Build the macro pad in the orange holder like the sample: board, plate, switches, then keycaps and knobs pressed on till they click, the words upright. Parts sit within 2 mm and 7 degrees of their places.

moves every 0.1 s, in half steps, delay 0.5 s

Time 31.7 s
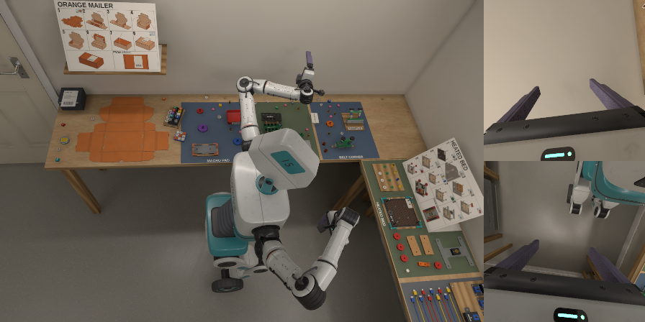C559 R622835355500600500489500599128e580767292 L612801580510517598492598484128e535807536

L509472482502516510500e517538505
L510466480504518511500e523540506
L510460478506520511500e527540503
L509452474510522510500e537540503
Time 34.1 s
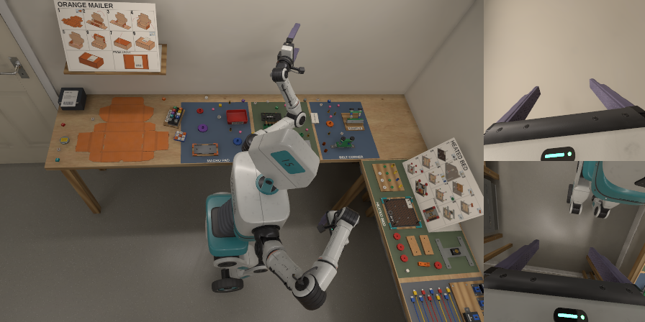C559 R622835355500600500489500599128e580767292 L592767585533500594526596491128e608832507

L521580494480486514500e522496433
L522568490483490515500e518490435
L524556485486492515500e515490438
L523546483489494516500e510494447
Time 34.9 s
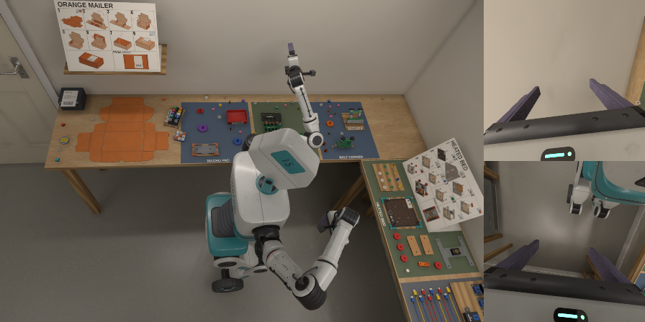C559 R622835355500600500489500599128e580767292 L597805591504535594528589465128e622829475

L509510494497500507500e501498486
L504504497e500496492
hold
hold
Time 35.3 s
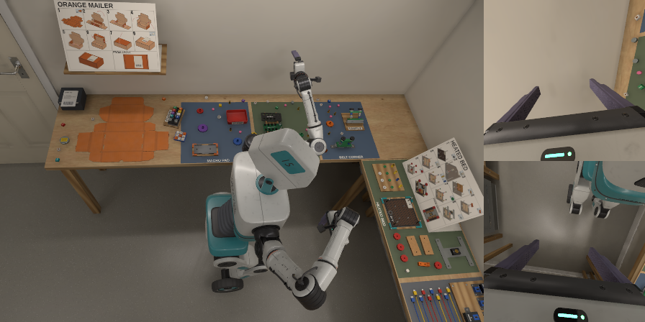C559 R622835355500600500489500599128e580767292 L602813588498540592519590461128e623828466

hold
hold
L498504498498500500500
L487528496488500502500
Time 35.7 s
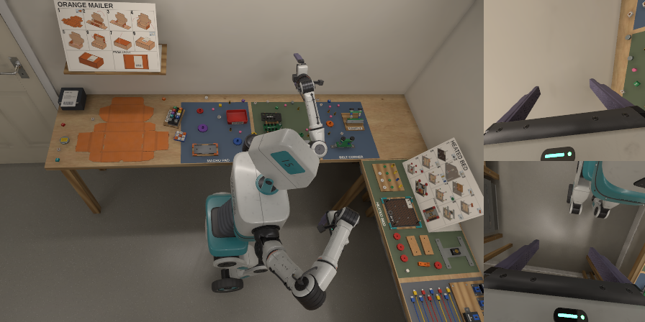C559 R622835355500600500489500599128e580767292 L604814586496541591515590460128e623827464

L470574489471498506500
L452622472450496507500
L441654446430498507500
L441666411418500505500
L451654383414502500500
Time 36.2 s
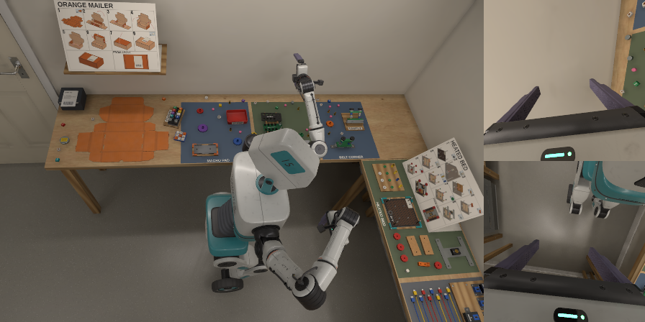C559 R622835355500600500489500599128e580767292 L603816586496543590515590458128e623827465

L467626368415502494500
L484592373425502490500
L495556395443502488500
L500528433464502493500
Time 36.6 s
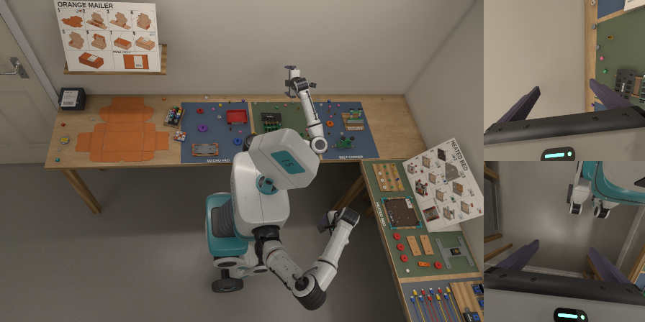C559 R622835355500600500489500599128e580767292 L592844577492576564512565425128e623822471

L501510471483500497500
L501502494
hold
hold
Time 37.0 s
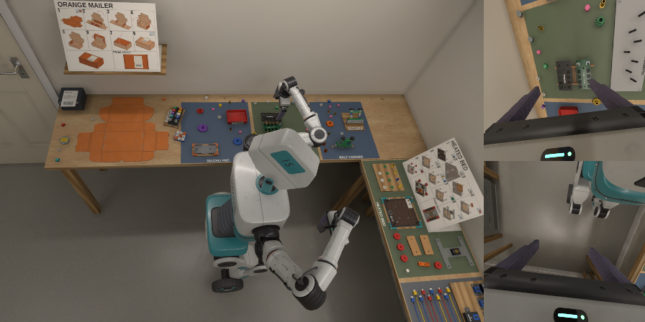C559 R622835355500600500489500599128e580767292 L586869550498599512512512401128e621816477

hold
hold
hold
hold
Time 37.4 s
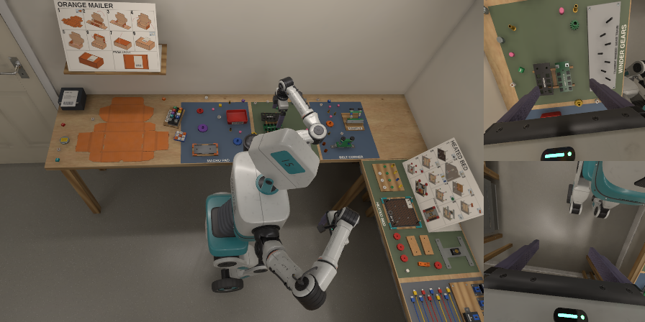C559 R622835355500600500489500599128e580767292 L586871544500600500512500401128e621816478

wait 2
L500502500500500500460
L500506500500500500460
L498518500500500500460
L498528500500500500460
L498538500500500500460
L498546500
L496548499
L496548499
L498544500
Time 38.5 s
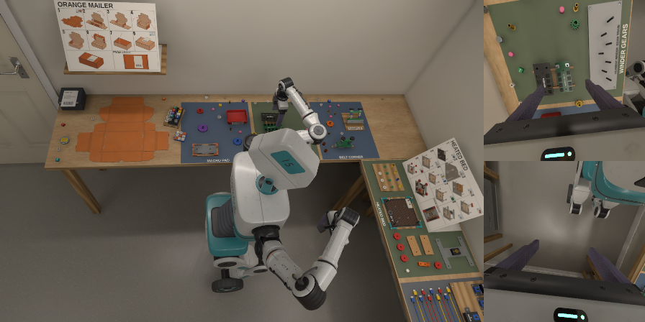C559 R622835355500600500489500599128e580767292 L586874544500600500512500401088e621818478

L498538500
L498532500
L500526500
L500520500
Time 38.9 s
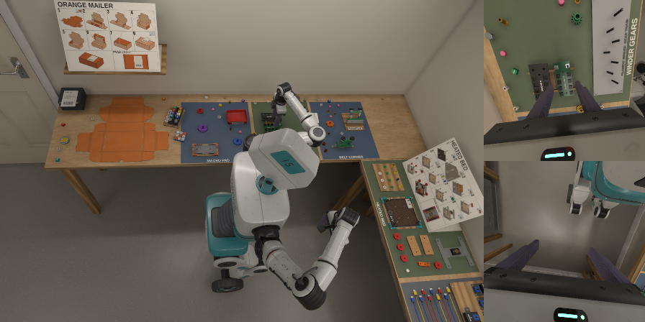C559 R622835355500600500489500599128e580767292 L585884544500600500512500401056e621823478

L500516500
hold
L500502500
hold
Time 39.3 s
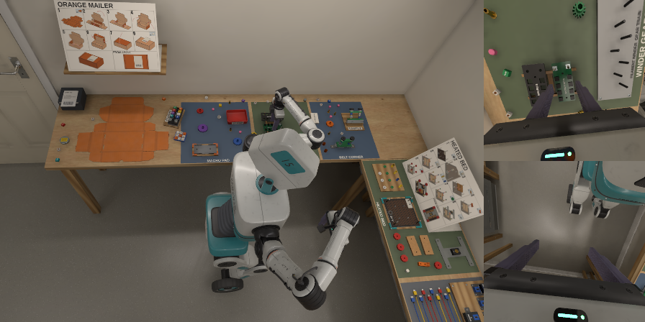C559 R622835355500600500489500599128e580767292 L585892544500600500512500401056e621827478

hold
hold
hold
hold
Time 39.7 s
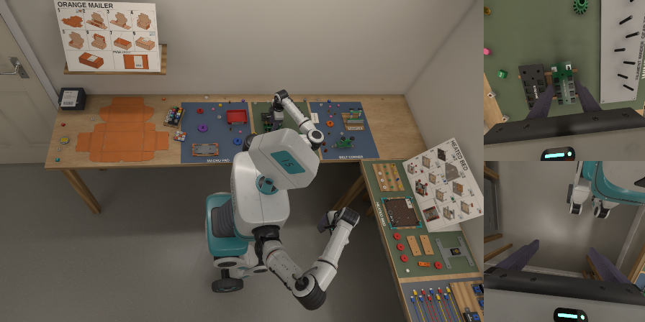C559 R622835355500600500489500599128e580767292 L585895544500600500512500401056e621828478

L500500500500498500460
L500500500500498500460
L500500500500500500460
hold
L500500500500500500460
L500500500500500500490
L500494500500500500490
L500484500500500500490
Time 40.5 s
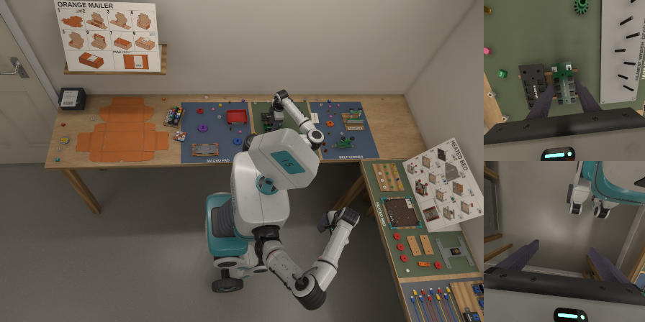C559 R622835355500600500489500599128e580767292 L585895544500600500512500401045e621828478

L498466498
L496444499
L485442497
L464462495
L439482491
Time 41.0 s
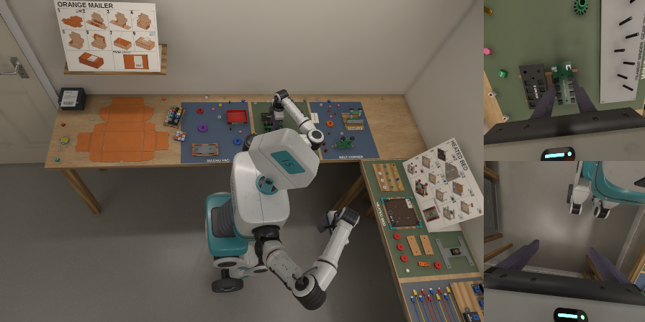C559 R622835355500600500489500599128e580767292 L585893544500600500512500401045e621828478

L412494486
L393498482500502500500
L382500479
L380500480
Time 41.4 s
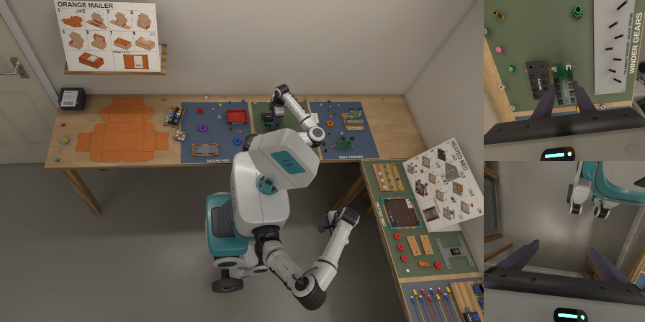C559 R622835355500600500489500599128e580767292 L581883543500600500512500401045e621822480

L380500480
L380500480498502502500
L380500480
L384500477500502502500
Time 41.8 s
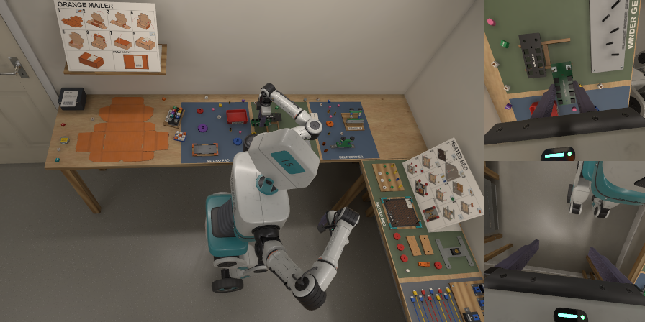C559 R622835355500600500489500599128e580767292 L559882540501600500511500401045e617820493

L389500470
L396500455
L407500436
L416500420500502500500
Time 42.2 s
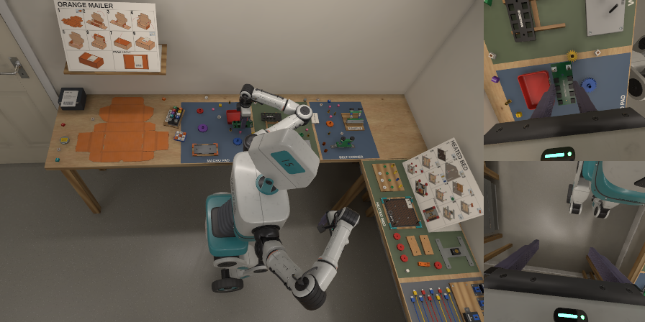C559 R622835355500600500489500599128e580767292 L532882535501600500511500401045e603818513

L422500411
L430500409
L437500414
L448502428498502502500
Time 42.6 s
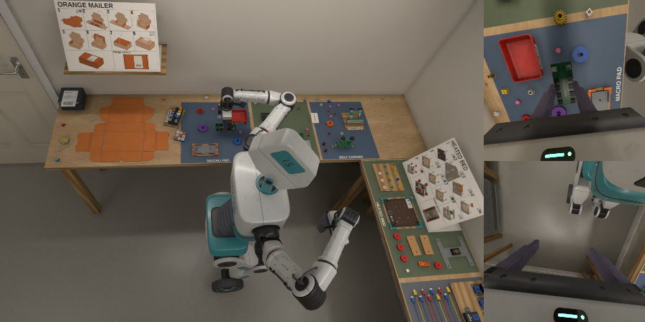C559 R622835355500600500489500599128e580767292 L509882525501600500510500401045e584817529

L462506450
L479514473
L492522489
L500520498
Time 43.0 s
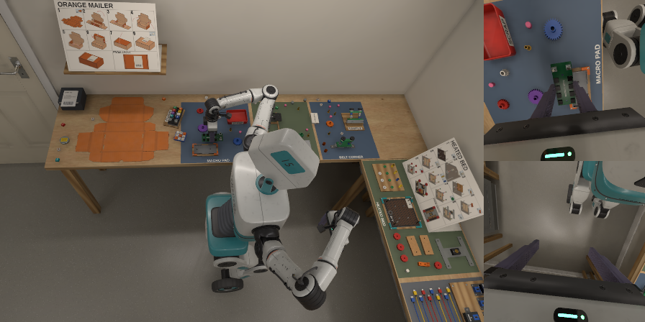C559 R622835355500600500489500599128e580767292 L493882505501600501509501400045e560818537

hold
hold
hold
hold
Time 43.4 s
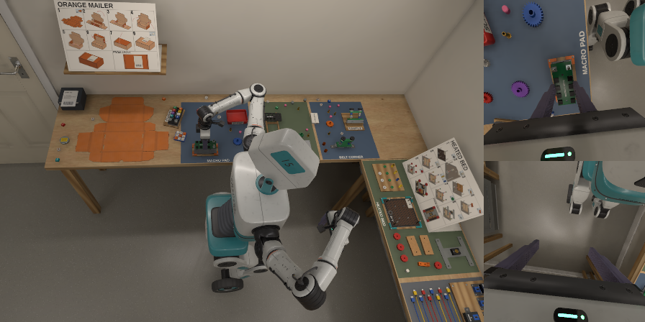C559 R622835355500600500489500599128e580767292 L487885498500600500508500400045e550820539

hold
hold
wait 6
L498506500
L498512500
